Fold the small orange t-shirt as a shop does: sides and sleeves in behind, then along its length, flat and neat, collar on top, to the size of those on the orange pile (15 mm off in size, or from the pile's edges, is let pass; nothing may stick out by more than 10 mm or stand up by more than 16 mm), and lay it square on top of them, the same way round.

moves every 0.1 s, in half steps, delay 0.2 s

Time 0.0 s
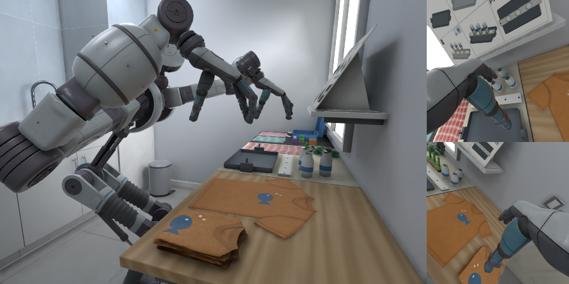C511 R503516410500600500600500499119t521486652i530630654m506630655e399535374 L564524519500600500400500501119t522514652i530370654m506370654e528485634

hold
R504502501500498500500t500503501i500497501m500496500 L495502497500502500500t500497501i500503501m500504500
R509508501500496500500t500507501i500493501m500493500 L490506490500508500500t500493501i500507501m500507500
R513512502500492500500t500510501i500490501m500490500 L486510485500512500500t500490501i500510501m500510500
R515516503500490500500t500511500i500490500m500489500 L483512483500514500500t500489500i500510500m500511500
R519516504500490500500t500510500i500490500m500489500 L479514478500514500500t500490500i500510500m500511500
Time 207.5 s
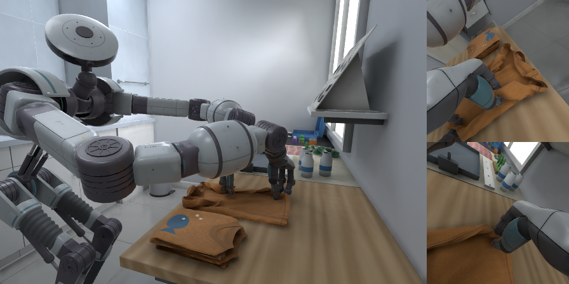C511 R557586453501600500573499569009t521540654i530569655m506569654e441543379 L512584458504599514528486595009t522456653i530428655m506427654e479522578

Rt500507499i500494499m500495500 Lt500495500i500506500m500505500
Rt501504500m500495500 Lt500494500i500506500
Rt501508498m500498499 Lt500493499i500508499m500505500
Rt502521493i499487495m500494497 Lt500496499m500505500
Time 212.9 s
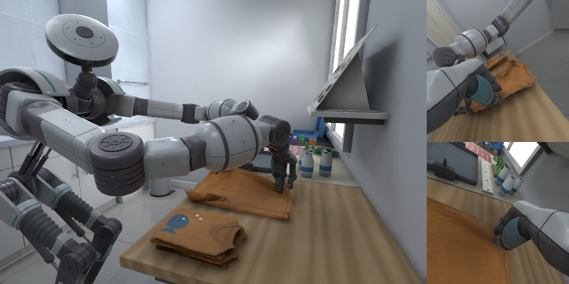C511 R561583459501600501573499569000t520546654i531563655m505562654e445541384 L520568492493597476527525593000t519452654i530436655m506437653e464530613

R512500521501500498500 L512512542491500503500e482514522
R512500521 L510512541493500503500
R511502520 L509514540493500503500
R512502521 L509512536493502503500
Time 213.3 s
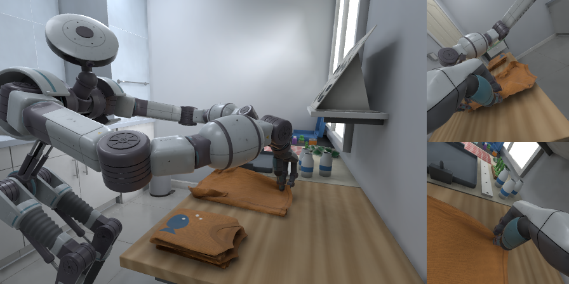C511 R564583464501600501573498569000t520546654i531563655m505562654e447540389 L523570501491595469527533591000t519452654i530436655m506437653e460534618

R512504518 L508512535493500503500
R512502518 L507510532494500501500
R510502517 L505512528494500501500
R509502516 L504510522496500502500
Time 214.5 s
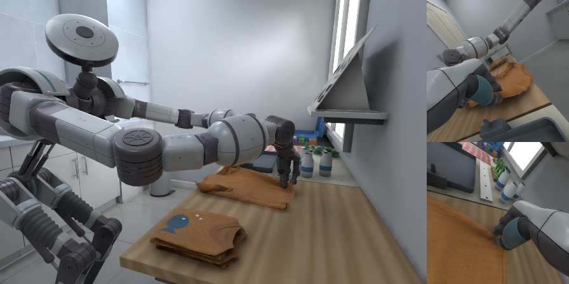C511 R569584472501600501573498569000t520546654i531563655m505562654e452540398 L526576515488591460526542587000t519452654i530436655m506437653e454539624

hold
R503500502
R505500503t504523490i498489494m501499497
Rt502499498i499510499m500514500
R502498501t501481500i499522501m500520501
R501494498500502500500t502476501i500525500m500525501
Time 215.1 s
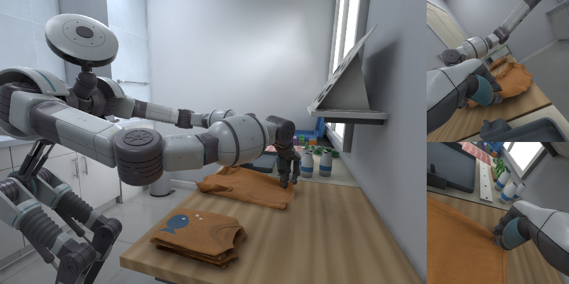C511 R569584473501600501573498569000t520546653i531564655m506563654e453540399 L526576515488591460526542587000t519452654i530436655m506437654e454539624

R500490500t500479501i500520500
R497480498499504502500t500492500i500508499e500482493
R494470498499508502500t500499500
R491460496499508502500i500499500 L500500500
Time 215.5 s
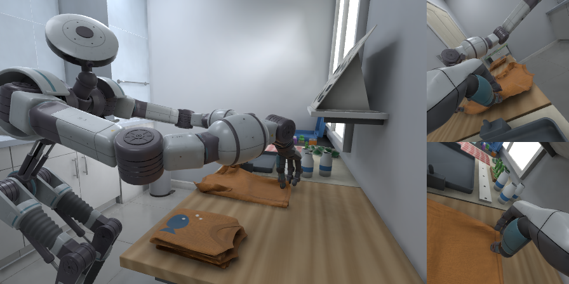C511 R569583473501600501573498568041t522527653i530589655m506588654e453540399 L526576515488591460526542587000t519452654i530436655m506437654e454539624

R486460495499508502500
R487462494500510500500 L500500500498500499500
R483472493500512500500
R474478492499518502500
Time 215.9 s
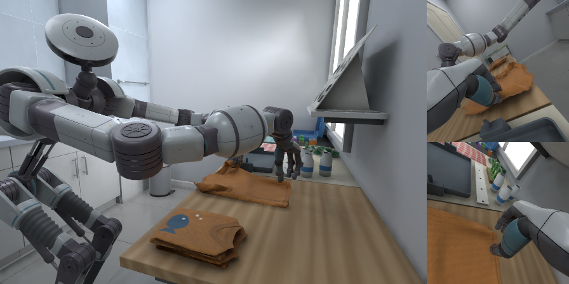C511 R567575472500600500577500564045t522525653i530590654m506591654e452535396 L526576515488591460526542587000t519452654i530436655m506437654e454539624

R465480495499524502500
R454480493500526500500e477488455
R442484492500526500500
R434486491500526500500
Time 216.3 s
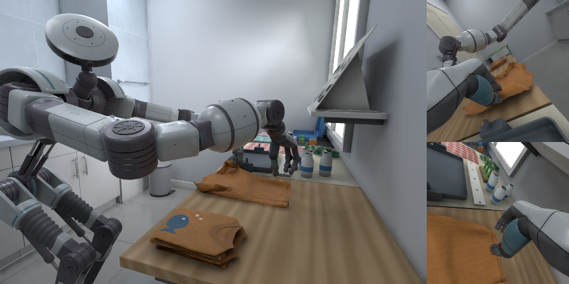C511 R562570470500600500585500553045t522526653i530590654m506591654e450533390 L526576515488591459526542587000t519452654i530436655m506437654e454539624

R430488493501526503500
R428488492501526503500
R427490493499526502500e473494462
R427492493499526502500e477492467
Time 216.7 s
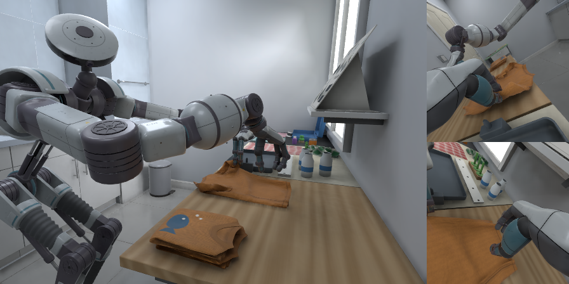C511 R549567469501600500594499535045t522526653i530590654m506591654e443533379 L526576515488591459526542587000t519452654i530436655m506437654e454539624

R430492496501524503500e481496475
R436498497501524503500e485500480
R442500499500524500500
R442504499498522499500
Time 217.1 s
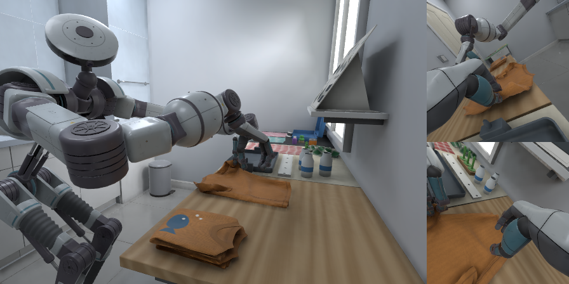C511 R533565467501600500599499517045t522526653i530590654m506591654e438532372 L526576515488591459526542587000t519452654i530436655m506437654e454539624

R441506498498520499500
R440510500498518499500
R442514499498518499500e490506490
R445516499498520499500e492506494
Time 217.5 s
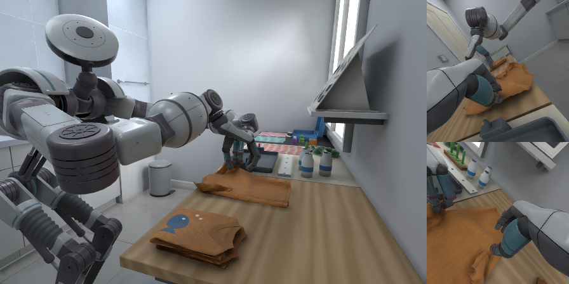C511 R521565467503600500600497500045t522526653i530590654m506591654e434534368 L526575515488591459526542587000t519452654i530436655m506437654e454539624

R448516501498520499500e495506497
R454518503498518499500e499512502
R463520501498518499500
R473520501498518499500
